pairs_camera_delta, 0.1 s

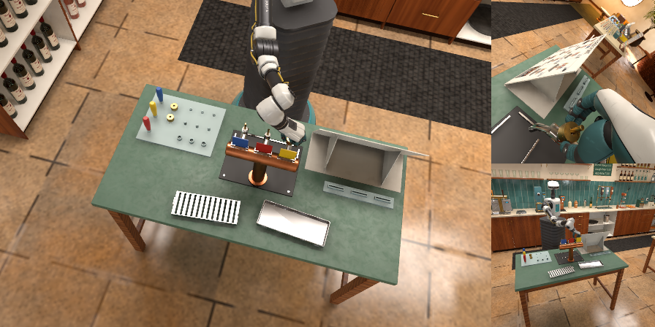R 173 -93 1542, -6 45 89, 99 13 0, 28, tips 14 24 124, 24 66 126, 7 67 126, -10 40 66, -21 39 60. Base. Camera 1552, 6 -45 -89

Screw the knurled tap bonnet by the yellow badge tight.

position x=-1 y=+0 z=+1 rotation rx=-1.2 ry=+8.2 rz=+17.1 grip=-16 thumb thumb_x=+1 thumb_y=+9 thumb_z=-2 index index_x=+0 index_y=-2 index_z=-1 middle middle_x=+0 middle_y=-5 middle_z=-2 ring ring_x=+0 ring_y=+0 ring_z=+0 little little_x=+0 little_y=+0 little_z=-1 | base forward=+0 left=+0 turn_left=+0.0
